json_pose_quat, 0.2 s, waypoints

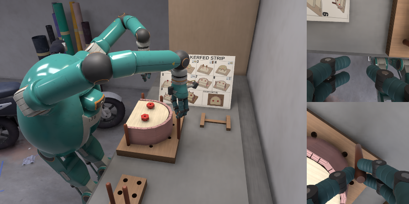R 560 -30 207, -1 0 -100, 63 -78 0, 4, tips 0 -11 145, 12 7 146, -12 13 146. L 322 293 200, 0 0 -100, 1 -100 0, 21, tips 0 20 146, 12 -18 147, -12 -18 147. Base. Camera 675 -774 739, -24 81 -53, 97 25 -6
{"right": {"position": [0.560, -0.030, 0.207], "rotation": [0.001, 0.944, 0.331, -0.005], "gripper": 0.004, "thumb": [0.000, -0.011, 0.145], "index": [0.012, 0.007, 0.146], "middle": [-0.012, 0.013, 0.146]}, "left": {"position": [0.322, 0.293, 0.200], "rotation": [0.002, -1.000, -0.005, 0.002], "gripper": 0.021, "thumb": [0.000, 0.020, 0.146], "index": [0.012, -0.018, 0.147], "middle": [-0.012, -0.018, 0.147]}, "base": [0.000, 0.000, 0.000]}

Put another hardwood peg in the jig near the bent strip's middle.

{"right": {"position": [0.557, 0.024, 0.206], "rotation": [0.001, 0.952, 0.306, 0.001], "gripper": 0.000, "thumb": [0.000, -0.007, 0.143], "index": [0.012, 0.005, 0.146], "middle": [-0.012, 0.007, 0.144]}, "left": {"position": [0.322, 0.294, 0.199], "rotation": [0.001, -1.000, -0.005, 0.002]}}
